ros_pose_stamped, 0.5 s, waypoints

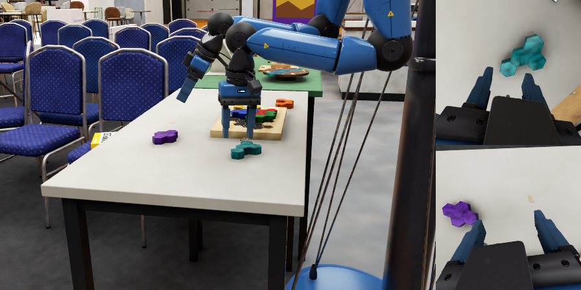R 550 18 112, 50 3 -87, 20 -98 8, 81. L 341 226 66, 5 -2 -100, -92 -40 -3, 49. Base. Camera 107 1252 379, 25 -92 -31, -96 -26 -1
right_pose: {position: {x: 0.5504, y: 0.0181, z: 0.1121}, orientation: {x: 0.960, y: 0.107, z: 0.258, w: 0.012}}
right_gripper: {position: 0.0811}
left_pose: {position: {x: 0.3409, y: 0.2263, z: 0.0663}, orientation: {x: -0.836, y: 0.548, z: -0.026, w: 0.002}}
left_gripper: {position: 0.0494}
base: {forward: 0.0000, left: 0.0000, turn_left: 0.000}

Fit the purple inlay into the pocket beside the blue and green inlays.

right_pose: {position: {x: 0.5797, y: 0.1462, z: 0.0723}, orientation: {x: 0.957, y: 0.102, z: 0.271, w: -0.029}}
left_pose: {position: {x: 0.3385, y: 0.2360, z: 0.0584}, orientation: {x: -0.821, y: 0.570, z: 0.001, w: -0.002}}
